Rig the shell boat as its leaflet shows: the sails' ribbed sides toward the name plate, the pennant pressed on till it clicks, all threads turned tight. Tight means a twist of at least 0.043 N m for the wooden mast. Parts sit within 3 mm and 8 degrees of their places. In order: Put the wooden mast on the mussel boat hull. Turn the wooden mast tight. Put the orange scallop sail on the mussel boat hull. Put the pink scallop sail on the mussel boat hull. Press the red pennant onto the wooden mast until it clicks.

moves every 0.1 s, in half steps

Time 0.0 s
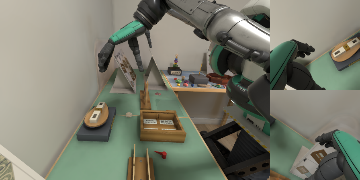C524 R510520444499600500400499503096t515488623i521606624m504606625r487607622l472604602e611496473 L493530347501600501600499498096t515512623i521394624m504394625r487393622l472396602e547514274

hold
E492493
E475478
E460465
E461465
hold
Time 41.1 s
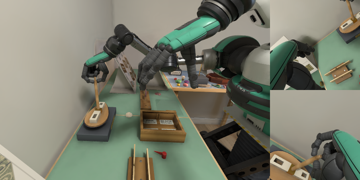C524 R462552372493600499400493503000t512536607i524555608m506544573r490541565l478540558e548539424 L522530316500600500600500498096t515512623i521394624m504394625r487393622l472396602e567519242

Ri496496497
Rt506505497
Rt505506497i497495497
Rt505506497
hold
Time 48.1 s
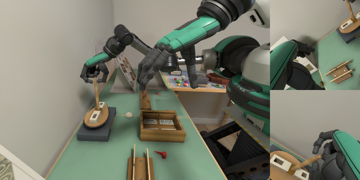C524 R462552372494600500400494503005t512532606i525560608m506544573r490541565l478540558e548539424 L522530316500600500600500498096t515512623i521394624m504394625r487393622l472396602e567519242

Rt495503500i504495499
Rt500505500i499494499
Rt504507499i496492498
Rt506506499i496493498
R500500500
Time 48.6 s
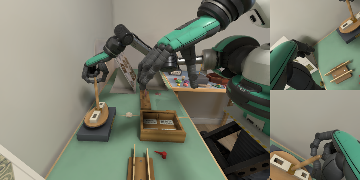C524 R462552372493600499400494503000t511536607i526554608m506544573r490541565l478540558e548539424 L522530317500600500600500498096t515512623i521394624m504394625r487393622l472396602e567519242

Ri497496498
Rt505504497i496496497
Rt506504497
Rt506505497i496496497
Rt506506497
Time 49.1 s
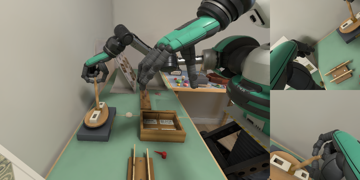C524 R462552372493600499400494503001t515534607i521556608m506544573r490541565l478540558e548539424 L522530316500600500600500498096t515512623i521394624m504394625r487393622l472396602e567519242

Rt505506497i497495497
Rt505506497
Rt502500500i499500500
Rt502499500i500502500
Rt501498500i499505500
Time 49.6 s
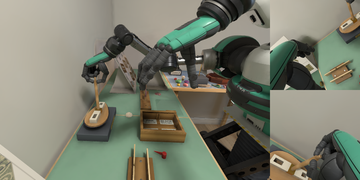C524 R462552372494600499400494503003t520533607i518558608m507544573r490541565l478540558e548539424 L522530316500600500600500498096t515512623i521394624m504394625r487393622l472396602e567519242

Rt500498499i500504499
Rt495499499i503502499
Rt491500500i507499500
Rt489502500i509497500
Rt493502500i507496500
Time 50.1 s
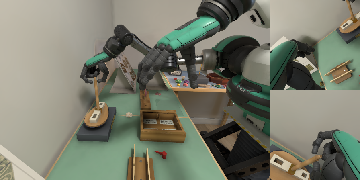C524 R462552372494600500400494503004t510533606i526559608m506544573r490541565l478540558e548539424 L522530316500600500600500498096t515512623i521394624m504394625r487393622l472396602e567519242

Rt498504500i501495499
Rt504506499i497493498
Rt505508499i495492498
Rt506505499
Rt505505498i497496498
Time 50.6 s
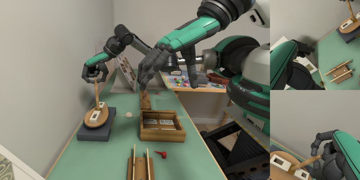C524 R462552372493600499400493503000t511536607i525554608m506544573r490541565l478540558e548539424 L522530316500600500600500498096t515512623i521394624m504394625r487393622l472396602e567519242

Rt505505497
Rt505505497i497496497
Rt506505497i497496497
Rt506505497i496496497
Rt506505497
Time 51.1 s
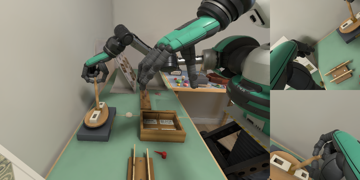C524 R462552372494600499400494503001t516534607i520557608m506544573r490541565l478540558e548539424 L522530316500600500600500498096t515512623i521394624m504394625r487393622l472396602e567519242

Rt505506497
hold
Rt502499500i500501500
Rt502498499i500504500
Rt501497500
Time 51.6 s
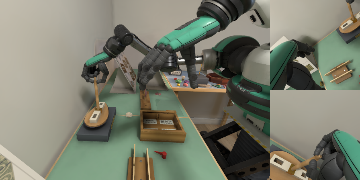C524 R462552372494600499400494503004t520533606i519559608m507544573r490541565l478540558e548539424 L522530316500600500600500498096t515512623i521394624m504394625r487393622l472396602e567519242

Rt497498500i501503500
Rt492500500i505501500
Rt490502500i509498500
Rt491502500
Rt496503500i504495499
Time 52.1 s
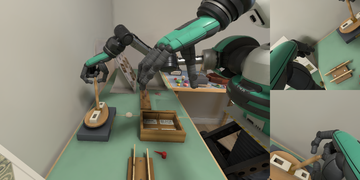C524 R462552372494600500400494503003t509533606i527559608m506544573r490541565l478540558e548539424 L522530316500600500600500498096t515512623i521394624m504394625r487393622l472396602e567519242

Rt501506499i498493498
Rt505508498i496492497
Rt506506498i496494498
hold
Ri497496498
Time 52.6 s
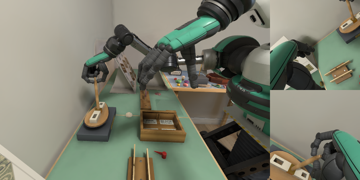C524 R462552372493600499400493503000t512536607i525554608m506544573r490541565l478540558e548539424 L522530317500600500600500498096t515512623i521394624m504394625r487393622l472396602e567519242

Rt505505498i497496498
Rt505505497i496496497
Rt506505497i496496497
Rt506505497
Rt505506497i498495497
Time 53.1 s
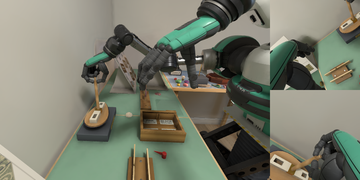C524 R462552372493600499400494503001t517534607i520557608m506544573r490541565l478540558e548539424 L522530316500600500600500498096t515512623i521394624m504394625r487393622l472396602e567519242

Rt504506497
Rt502500500i499500500
Rt502499499i500503500
Rt502498499i500505500
Rt499498499
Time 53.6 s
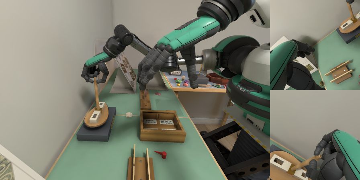C524 R462552372494600500400494503005t520533606i518560608m507544573r490541565l478540558e548539424 L522530316500600500600500498096t515512623i521394624m504394625r487393622l472396602e567519242

Rt495499500i504502500
Rt491500501i508498500
Rt490502501i509496500
Rt493503500i505495499
Rt499505499i500494499
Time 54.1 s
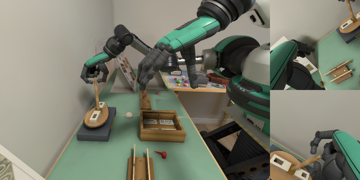C524 R462552372494600500400494503002t509534606i528557608m506544573r490541565l478540558e548539424 L522530316500600500600500498096t515512623i521394624m504394625r487393622l472396602e567519242

Rt503507498i496493498
Rt505507498i495493498
Rt505505498
Rt505504498i497496498
Rt506504498
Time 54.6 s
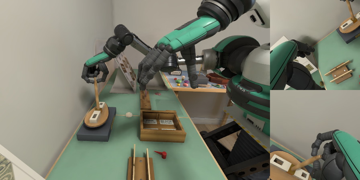C524 R462552372493600499400493503000t512535607i524555608m506544573r490541565l478540558e548539424 L522530316500600500600500498096t515512623i521394624m504394625r487393622l472396602e567519242

Ri497496497
Rt506505497i497496497
Rt506505497
Ri498495497
Rt505506497
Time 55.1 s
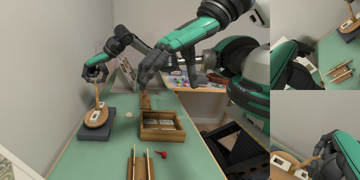C524 R462552372494600499400494503001t517534607i520557609m506544573r490541565l478540558e548539424 L522530316500600500600500498096t515512623i521394624m504394625r487393622l472396602e567519242

hold
Rt502499500i499502500
Rt501498500i499505500
hold
Rt496498499i502503499
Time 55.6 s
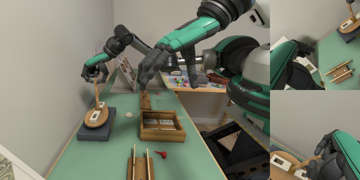C524 R462552372494600500400494503005t520532606i518561608m507544573r490541565l478540558e548539424 L522530316500600500600500498096t515512623i521394624m504394625r487393622l472396602e567519242

R500500500t492500500i507500500
Rt489501500i509497500
Rt492503500i507496500
Rt497504500i502495499
Rt503506499i498493498
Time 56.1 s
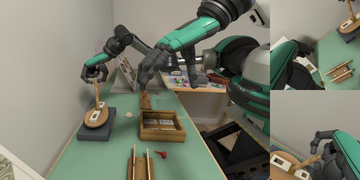C524 R462553372494600500400494503001t509535606i527557608m506544573r490541565l478540558e548539424 L522530316500600500600500498096t515512623i521394624m504394625r487393622l472396602e567519242

Rt505507498i496492497
Rt505505498i496494498
Rt505505498
hold
Rt506505498i497496498
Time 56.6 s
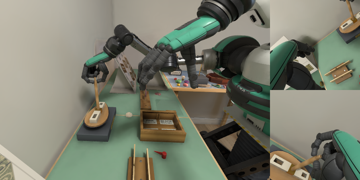C524 R462552372493600499400494503000t512535607i524555608m506544573r490541565l478540558e548539424 L522530316500600500600500498096t515512623i521394624m504394625r487393622l472396602e567519242

Rt506505497i496496497
Rt506505497
Rt506505497i497495497
Rt505506497
hold
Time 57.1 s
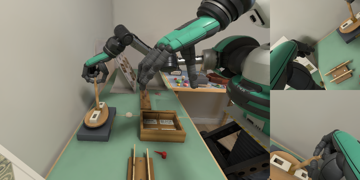C524 R462553372494600499400494503001t518534607i519556608m507544573r490541565l478540558e548539424 L522530316500600500600500498096t515512623i521394624m504394625r487393622l472396602e567519242

Rt502500500i500501500
Rt502499499i500504499
Rt501498499i499505499
Rt498498499i500503499
Rt494499500i505501500
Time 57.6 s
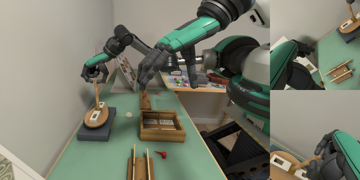C524 R462553372494600500400494503006t519532606i518561607m507544573r490541565l478540558e548540424 L522530316500600500600500498096t515512623i521394624m504394625r487393622l472396602e567519242

Rt490501500i508498500
Rt490502500i509497500
Rt494503500i504496500
Rt500505499i499494499
Rt505507499i496492498
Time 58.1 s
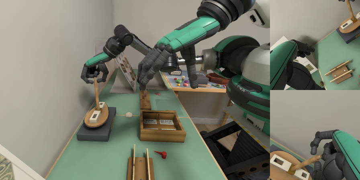C524 R462553372494600500400494503000t509535606i526555607m506544573r490541565l478540558e548540424 L522530316500600500600500498096t515512623i521394624m504394625r487393622l472396602e567519242

Rt506506499i496493498
hold
Rt505505498i497496498
Rt506505497
Ri496496497
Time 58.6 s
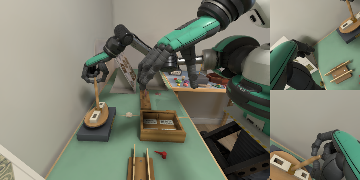C524 R462552372493600499400494503000t513535607i524555608m506544573r490541565l478540558e548539424 L522530316500600500600500498096t515512623i521394624m504394625r487393622l472396602e567519242

Rt506505497
Rt506505497i497496497
Ri498495497
Rt505506497
Rt503500500i499500500
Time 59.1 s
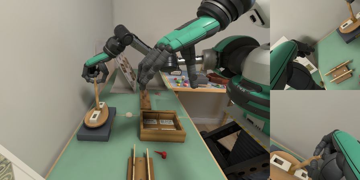C524 R462553372494600499400494503001t518534606i518557608m507544573r490541565l478540558e548539424 L522530316500600500600500498096t515512623i521394624m504394625r487393622l472396602e567519242

Rt502499500i499502500
Rt501498500i499505500
Rt500498499i500504499
Rt496499499i504502499
Rt491500500i507499500
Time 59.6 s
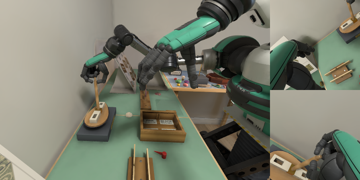C524 R462553372494600500400494503006t518532606i520561608m507544573r490541565l478540558e548540424 L522530316500600500600500498096t515512623i521394624m504394625r487393622l472396602e567519242

Rt489502500i509497500
Ri506496500
Rt498504500i501495499
Rt503507499i497493498
Rt505508499i495492498
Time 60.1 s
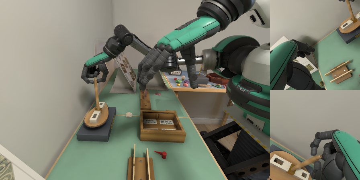C524 R462553372494600500400494503000t510536606i525554607m506544573r490541565l478540558e548540424 L522530316500600500600500498096t515512623i521394624m504394625r487393622l472396602e567519242

Rt506505499
Ri497496498
R500502500t506505497
Ri497496497
Rt506505497i497496497
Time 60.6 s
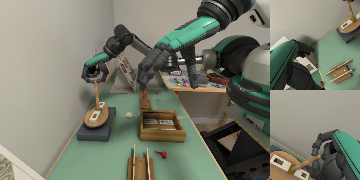C524 R462552372493600499400493503000t513535607i523556608m506544573r490541565l478540558e548539424 L522530317500600500600500498096t515512623i521394624m504394625r487393622l472396602e567519242

Rt506505497i497496497
Rt506505497i497495497
Rt506506497
hold
Rt503499500i500501500
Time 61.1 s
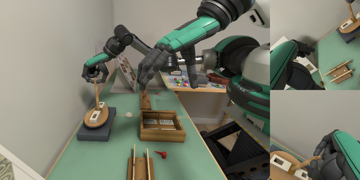C524 R462553372494600499400494503001t518534607i518557608m507544573r490541565l478540558e548540424 L522530316500600500600500498096t515512623i521394624m504394625r487393622l472396602e567519242

Rt503498499i500504500
Rt501498499i499505500
R500498500t497498500i502503500
Rt493500500i506500500
Rt490501500i509498500
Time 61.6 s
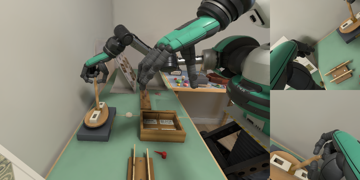C524 R462553372494600500400494503006t515532606i522561608m506544573r490541565l478540558e548539424 L522530316500600500600500498096t515512623i521394624m504394625r487393622l472396602e567519242

Rt491502500i508497500
Rt495503500i503495499
Rt501506499i498493498
Rt504508498i495492497
Rt506506499i496494498
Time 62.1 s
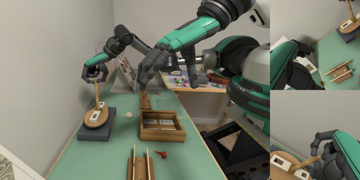C524 R462552372494600499400494503000t510536606i525554607m506544573r490541565l478540558e548539424 L522530317500600500600500498096t515512623i521394624m504394625r487393622l472396602e567519242

hold
Ri497496498
Rt506505497
Rt507504497i497496497
Rt508505497i497496497
Ri497496497
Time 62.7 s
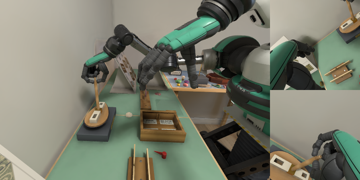C524 R462552372493600499400493503000t515535607i522556608m506544573r490541565l478540558e548539424 L522530316500600500600500498096t515512623i521394624m504394625r487393622l472396602e567519242

Rt505506497i497495497
Rt505506497
Rt503499500i499500500
Rt503499499i499503499
Rt502498499i499505499
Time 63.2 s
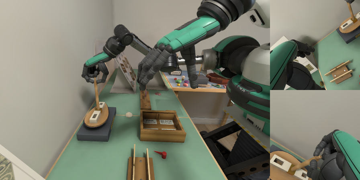C524 R462552372494600500400494503003t519533607i518557608m507544572r490541565l478540558e548539424 L522530316500600500600500498096t515512623i521394624m504394625r487393622l472396602e567519242

Rt499498499i500504499
R500498500t495499500i504502500
Rt491501500i508499500
Rt490502500i509497500
Rt494503500i506496500
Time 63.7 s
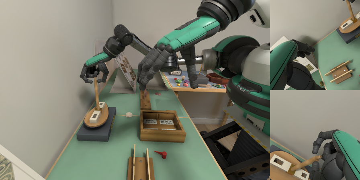C524 R462552372494600500400494503005t511533606i526560608m507544573r490541565l478540558e548539424 L522530316500600500600500498096t515512623i521394624m504394625r487393622l472396602e567519242

Rt499504499i500494499
Rt503507499i496492498
Rt505508499i495492498
Rt505506499i497495499
R500500500t505505498i497496498
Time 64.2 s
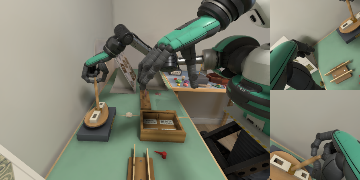C524 R462552372493600499400493503000t510536607i525554608m507544573r490541565l478540558e548539424 L522529316500600500600500498096t515512623i521394624m504394625r487393622l472396602e567519242

Rt506505497
Rt507504497i497496497
Rt507505497i497496497
Rt508505497i497496497
Ri497495497
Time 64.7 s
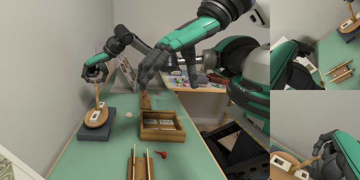C524 R462552372493600499400493503001t516534607i521556609m506544572r490541565l478540558e548539424 L522530316500600500600500498096t515512623i521394624m504394625r487393622l472396602e567519242

Rt505506497
hold
Rt503499499i500502499
Rt503498499i500505499
Rt501498500
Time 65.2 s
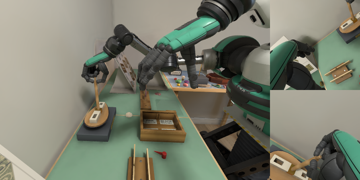C524 R462552372494600500400494503003t520533606i518558608m507544573r490541565l478540558e548539424 L522530316500600500600500498096t515512623i521394624m504394625r487393622l472396602e567519242

Rt496498500i502503500
Rt492500500i506500500
R502498499t490501500i509497500
Rt492503500i507496500
Rt497504500i502495500
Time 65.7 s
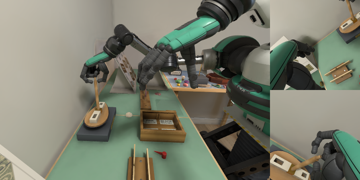C524 R462552372494600500400494503004t510533606i527559608m506544573r490541565l478540558e548539424 L522530316500600500600500498096t515512623i521394624m504394625r487393622l472396602e567519242

Rt502506499i497493499
R500498500t505508498i496492497
Rt505505499
Ri497496498
Rt505504498
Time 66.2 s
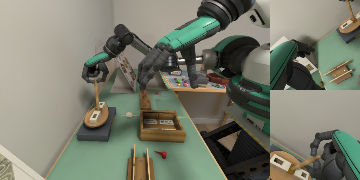C524 R462552372494600500400494503000t511536607i525554608m507544573r490541565l478540558e548539424 L522530317500600500600500498096t515512623i521394624m504394625r487393622l472396602e567519242

Rt506504497i496496497
Rt507504497i497496497
Rt507505497i497496497
Ri497496497
Rt505505497
